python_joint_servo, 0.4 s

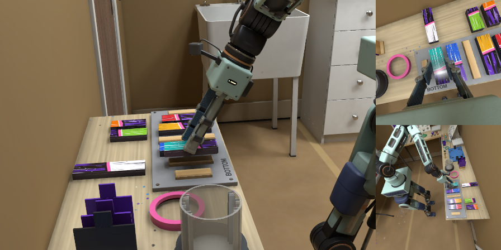R joints -51 65 -62 135 -52 -51 -96, 493 -41 70, 49 -4 -87, -10 -100 0, 39. Torso joints 430. Base. Camera 631 745 457, -15 -90 -41, -98 18 -4
arm.servo_j([-0.886, 1.138, -1.087, 2.359, -0.907, -0.887, -1.683])
arm.gripper.move(0.039)
torso.move(0.430)
base.move(0.000, 0.000, 0.000)

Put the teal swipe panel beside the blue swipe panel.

arm.servo_j([-0.875, 1.172, -1.066, 2.350, -0.870, -0.901, -1.694])
arm.gripper.move(0.030)
